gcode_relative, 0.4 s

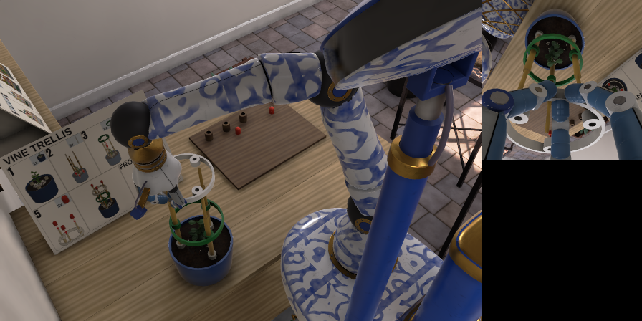R 317 336 352, 12 -14 -98, 98 15 9, 7, tips 0 -15 146, 9 7 145, -8 3 146. Base. Camera -258 543 1101, 56 -38 -74, -60 -80 -5

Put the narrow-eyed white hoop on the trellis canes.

G91 G1 X-7.0 Y-4.5 Z-7.6 A0.0 B0.0 C0.0 S0.0
